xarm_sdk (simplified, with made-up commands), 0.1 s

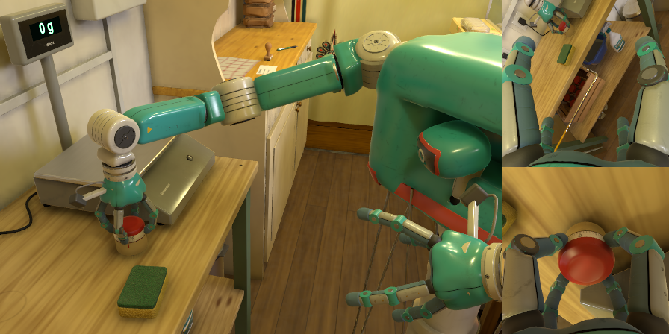R 592 -352 939, 1 -1 -100, -53 -85 0, 55, tips 0 -34 122, 35 0 122, 0 35 122, -33 0 122. L 380 97 1094, 28 -84 -47, -95 -32 0, 126, tips 0 73 123, 73 0 123, 0 -73 123, -73 0 123. Camera 733 361 1473, -44 -75 -50, -86 51 0
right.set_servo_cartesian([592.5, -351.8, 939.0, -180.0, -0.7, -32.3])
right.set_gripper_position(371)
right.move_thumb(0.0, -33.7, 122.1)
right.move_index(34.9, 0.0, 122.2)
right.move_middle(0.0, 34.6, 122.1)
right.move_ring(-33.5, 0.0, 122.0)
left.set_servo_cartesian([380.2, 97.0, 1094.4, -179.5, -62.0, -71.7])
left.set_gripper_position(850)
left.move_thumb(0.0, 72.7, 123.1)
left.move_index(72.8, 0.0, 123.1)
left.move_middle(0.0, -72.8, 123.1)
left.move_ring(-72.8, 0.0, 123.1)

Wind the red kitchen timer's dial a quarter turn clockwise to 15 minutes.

right.set_servo_cartesian([592.1, -352.9, 926.7, -180.6, -0.2, -50.3])
right.set_gripper_position(272)
right.move_thumb(0.0, -8.2, 110.9)
right.move_index(-2.9, 0.0, 103.2)
right.move_middle(0.0, -3.4, 103.1)
right.move_ring(3.4, 0.0, 103.1)
left.set_servo_cartesian([382.1, 96.2, 1094.0, -179.6, -61.9, -71.6])
